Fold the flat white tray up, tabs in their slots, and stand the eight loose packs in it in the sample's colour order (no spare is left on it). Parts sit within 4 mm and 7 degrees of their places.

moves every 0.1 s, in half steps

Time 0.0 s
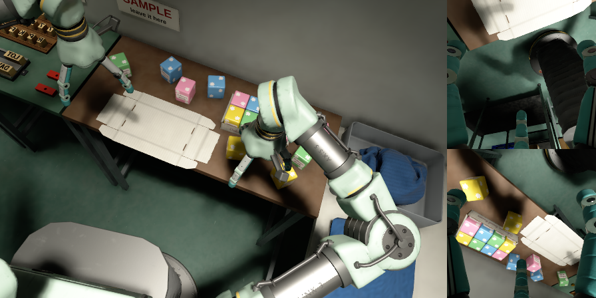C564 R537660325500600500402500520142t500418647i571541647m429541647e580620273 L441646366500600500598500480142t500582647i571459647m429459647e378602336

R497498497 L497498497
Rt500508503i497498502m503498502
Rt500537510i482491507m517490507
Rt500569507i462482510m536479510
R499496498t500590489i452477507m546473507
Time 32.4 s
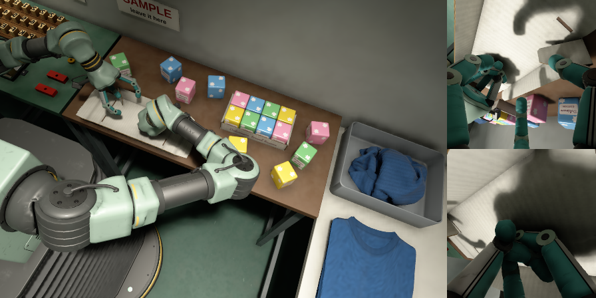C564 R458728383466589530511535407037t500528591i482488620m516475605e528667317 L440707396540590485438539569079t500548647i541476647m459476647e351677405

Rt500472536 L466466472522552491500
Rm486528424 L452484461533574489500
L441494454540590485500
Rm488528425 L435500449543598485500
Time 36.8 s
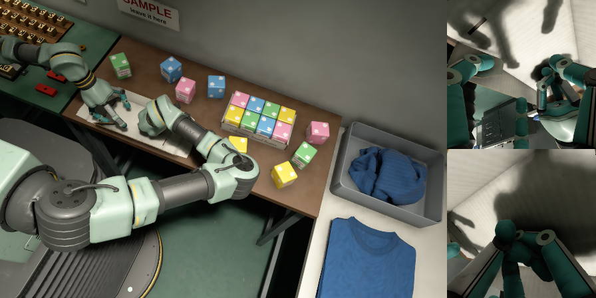C564 R458728383466589530511535407037t500529591i482488620m516475604e528667317 L437712383540591485543497590080t500548647i541476647m459476647e347671407

R500534488 L492442514t500497500i497502500m503502500
Rm488528425 L481442514500494504500t500490493i490506491m510506491
Rm488527425 L462454519499488510500t500488490i490506490m510506490
L431472529498480520500t500488488i489506488m511506488
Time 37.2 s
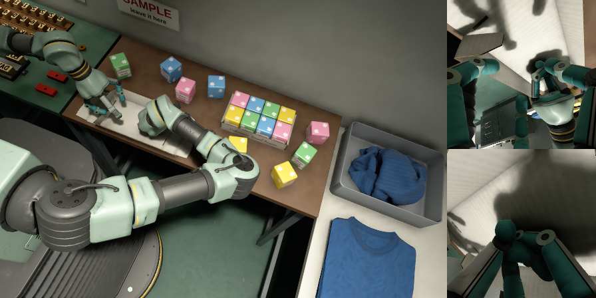C564 R458728383466589530511535407038t500530592i482488620m516475604e528667317 L435704386539591486541497591059t500539641i532481640m468481640e346666409

Rt500470536m485528424 L398488540496470531500t500490494i498501500m502501500
L373496549496464538500t500493499i491505498m509505498
Rt500470535m488528425 L359502553495460541500t500503502i497502497m503501497
Rm488527425 L365506552495460541500t500503499i499501495m501500495
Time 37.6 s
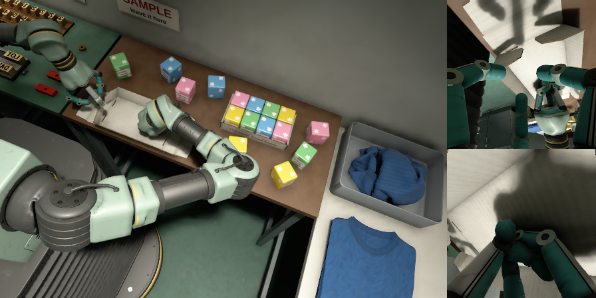C564 R458728383466589530511535407037t500529591i482488620m516475604e528667316 L418703392526596489526504597042t500530637i525486635m475486635e336659411

L380512546496464538500t500501496i501499497m499499497
Rt500472536m486528424 L411528535497474530500t500497497
L439546524498482520500t500498498
Rm488528425 L466568514
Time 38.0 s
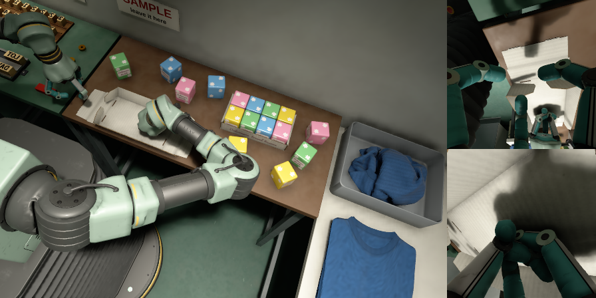C564 R458728383466589530511535407037t500528591i482488620m516475604e528667316 L402706398511599490509509599044t500531633i526485633m474485632e327656410

Rm488527425 L484584505
L494588501
Rt500471536m486528424 L499582498
Rm485528424 L502568499
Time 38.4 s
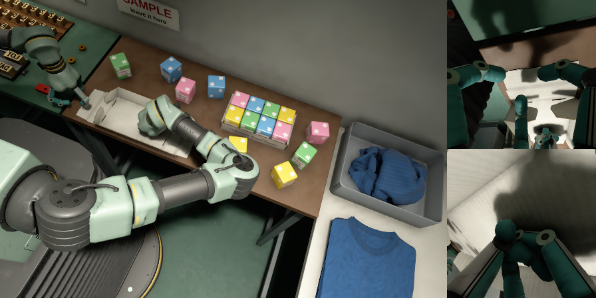C564 R458728383466589530511535407037t500529591i482488620m516475604e528667316 L400719399509599490507510599044t500530633i526485633m474485632e325662408

Rm488528425 L503552498
L506534499
Rm488527425 L508520497
R499534491 L512510497
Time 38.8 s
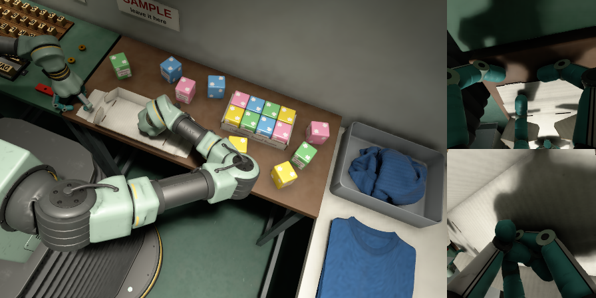C564 R458728383466589530511535407038t500529592i482488620m516475604e528667316 L400725399509599490506509599043t500530631i525485632m474485632e325666407

Rm485528424 L513506494i500501500m500501500
R496534490 L516506492t500499501i497502499m503502499
Rm488528425 L516504492501502497500t500498500i496502499m504503498
Rm488527425 L515500493508502490500t500499501i498501500m503502499
